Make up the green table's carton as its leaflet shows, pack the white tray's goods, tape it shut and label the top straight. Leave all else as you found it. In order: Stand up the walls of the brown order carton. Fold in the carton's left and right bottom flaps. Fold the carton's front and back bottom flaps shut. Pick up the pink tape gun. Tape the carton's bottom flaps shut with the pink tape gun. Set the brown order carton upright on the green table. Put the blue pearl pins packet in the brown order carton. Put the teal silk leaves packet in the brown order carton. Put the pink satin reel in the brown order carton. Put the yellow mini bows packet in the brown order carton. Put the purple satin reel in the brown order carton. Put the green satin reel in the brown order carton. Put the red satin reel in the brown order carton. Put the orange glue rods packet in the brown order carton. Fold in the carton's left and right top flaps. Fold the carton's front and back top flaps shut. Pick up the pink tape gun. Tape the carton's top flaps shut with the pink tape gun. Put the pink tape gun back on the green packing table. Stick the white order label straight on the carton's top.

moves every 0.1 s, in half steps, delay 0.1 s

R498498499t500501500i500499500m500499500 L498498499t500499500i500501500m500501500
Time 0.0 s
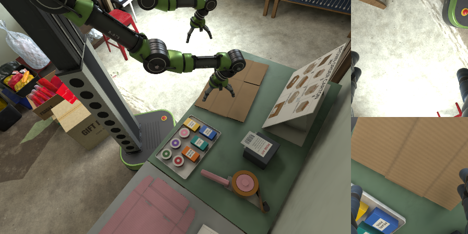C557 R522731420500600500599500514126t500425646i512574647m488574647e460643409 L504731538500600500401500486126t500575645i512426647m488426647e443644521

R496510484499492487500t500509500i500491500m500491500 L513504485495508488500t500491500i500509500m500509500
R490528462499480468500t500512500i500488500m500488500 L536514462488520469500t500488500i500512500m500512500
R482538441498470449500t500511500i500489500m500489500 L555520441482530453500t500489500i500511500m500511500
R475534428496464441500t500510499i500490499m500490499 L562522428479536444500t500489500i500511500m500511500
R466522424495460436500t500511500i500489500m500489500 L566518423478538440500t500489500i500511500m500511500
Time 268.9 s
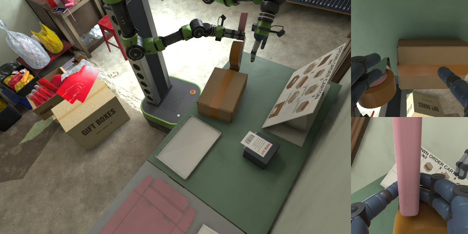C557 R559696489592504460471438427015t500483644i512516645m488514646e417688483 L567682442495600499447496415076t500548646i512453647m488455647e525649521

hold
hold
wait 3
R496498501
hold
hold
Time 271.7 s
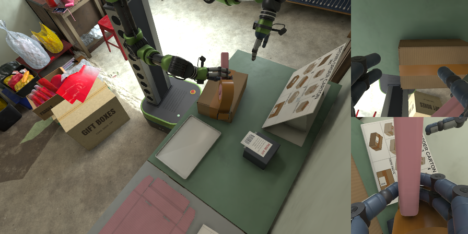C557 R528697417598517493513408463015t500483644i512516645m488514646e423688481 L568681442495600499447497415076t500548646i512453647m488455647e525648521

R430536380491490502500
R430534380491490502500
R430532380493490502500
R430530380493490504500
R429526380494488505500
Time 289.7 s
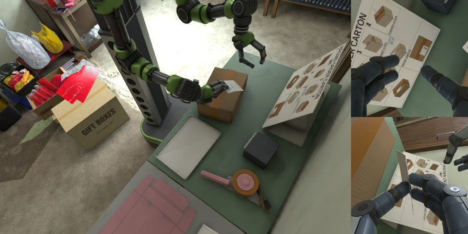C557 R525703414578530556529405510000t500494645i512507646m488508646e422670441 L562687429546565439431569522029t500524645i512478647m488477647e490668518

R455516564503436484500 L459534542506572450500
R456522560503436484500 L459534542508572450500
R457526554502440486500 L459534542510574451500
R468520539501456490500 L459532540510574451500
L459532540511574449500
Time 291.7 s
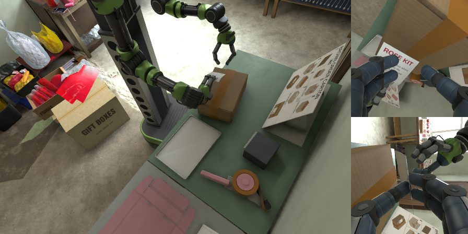C557 R514707429543521588510402518000t500494645i512507646m488508646e425671438 L531709459480576438598519492030t500524645i512477647m488477647e456669548

hold
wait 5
R498500501
hold
hold
R498514501498502501500
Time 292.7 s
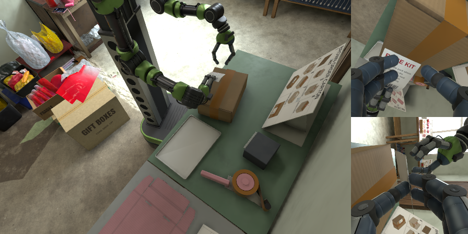C557 R514708429543521588510402518000t500494645i512507646m488508646e425671438 L530709460480576439598518490030t500524645i512477647m488477647e456669548

R498528501496504505500
R496536501491504508500
R494536498487504511500
R494532498480502511500
R495526496478502510500
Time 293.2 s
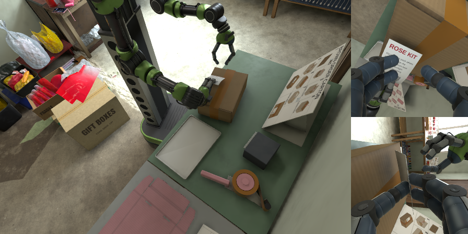C557 R514714428544529585516404524000t500494645i512507646m488508646e425671438 L530709460480576439598518490030t500524645i512477647m488477647e456669548

R495522496476500512500
R495518494476500512500
R497516497476500512500
R497514497476500510500 L495502496
R497514497476500510500 L486516477
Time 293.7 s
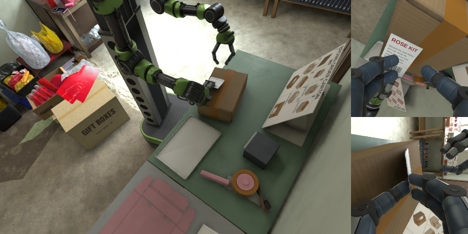C557 R513719427541546579523411540000t500494645i512507646m488508646e423671439 L530709459480576439598518490030t500524645i512477647m488477647e456669548

R497512497476500510500 L475532455
R499508504481500509500 L470546439
R504504509486500506500 L468552437
R506502516490500505500 L473554449
R506502516493500504500 L481550465
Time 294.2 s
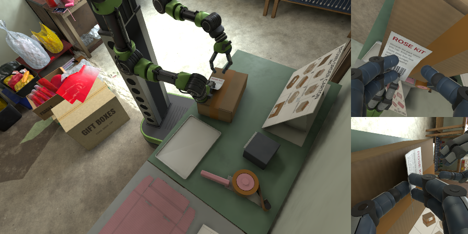C557 R514721428538558572528419551000t500494645i512507646m488508646e422671438 L525718449480576439598518490030t500524645i512477647m488477647e461669549

R504500514495500503500 L489542480
L494534492
hold
L498510501
hold
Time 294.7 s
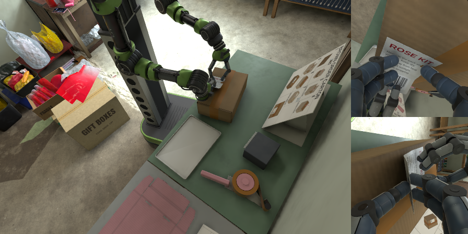C557 R514721429537560571530420552000t500494645i512507646m488508646e422670438 L524724446480576438598518490029t500523645i512477647m488477647e462670548

hold
R498498501t500503499i500497499
R499494502t500501500i500499500m500499500 L498504501
R499492502t500499500i500501500m500501500 L498508501
R499490502t500498500i500502500m500502500 Lt500502501
R499492502t500496500i500503500m500504500
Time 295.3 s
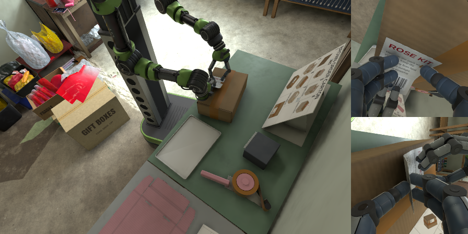C557 R514720430537560571530420552000t500493645i512508647m488508646e422670438 L524725446480576438598517490028t500523645i512477647m488477647e462670548

R499492502t500495500i500505500m500505500 L495508503
R499492502t500486500i500512500m500512500 Lt500503502
R499490502t500485500m500509500 Lt500504502
R498492499t500486500
R495494494t500491499i500504500
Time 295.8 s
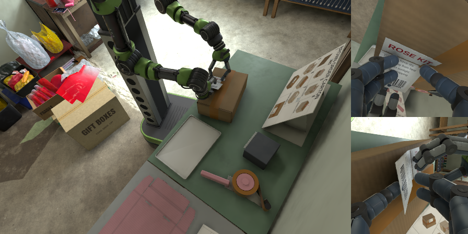C557 R515719430537560571530420552024t500478645i512518646m488519646e422671438 L524724446481576438598517490028t500522645i512477647m488477647e462670548

R493498490 Lt500505501
R491498487t500499500m500501501
R492498485t500501500
R492498485t500503500 L497510503t500506502
R492498485t500503500
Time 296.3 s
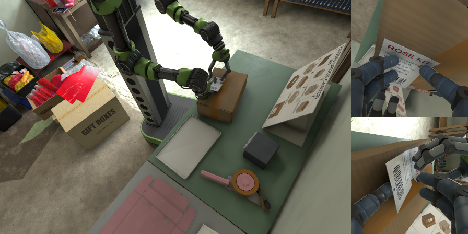C557 R514719429537560571529420552032t500472645i512521647m488521647e422671438 L524725446480576438598517490028t500522645i512477647m488477647e462670548

R491498487t500504500 Lt500507502
R492496485t500504500
R492496485 Lt500508502
R492496485t500503499
R492498485 Lt500509502
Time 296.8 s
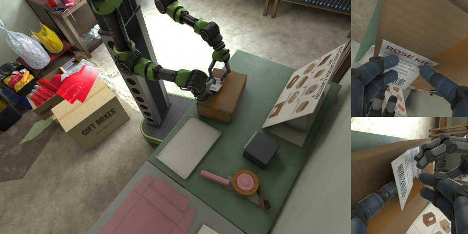C557 R513719427537560571529420552027t500477646i512521647m488521647e422671438 L524724446480576437598517489028t500522645i512477647m488477647e462670548

R492498485
R492496485 Lt500509501
R492496485t500502498
R492496485
hold
